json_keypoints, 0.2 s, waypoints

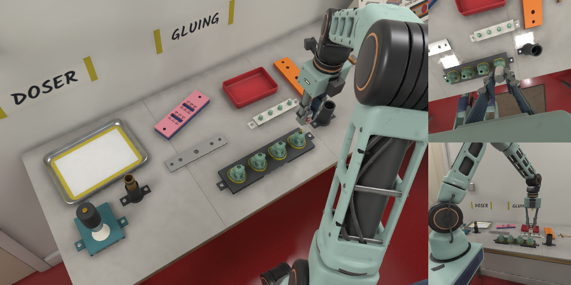R 394 -307 144, 1 1 -100, 1 -100 -1, 25. Base. Camera 37 204 906, 45 -29 -84, -52 -85 1
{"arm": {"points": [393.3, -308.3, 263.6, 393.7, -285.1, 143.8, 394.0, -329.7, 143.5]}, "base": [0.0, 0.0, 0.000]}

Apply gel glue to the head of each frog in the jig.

{"arm": {"points": [394.2, -313.5, 287.6, 395.0, -294.3, 167.7, 395.2, -332.2, 167.6]}, "base": [-0.4, 0.0, 0.000]}
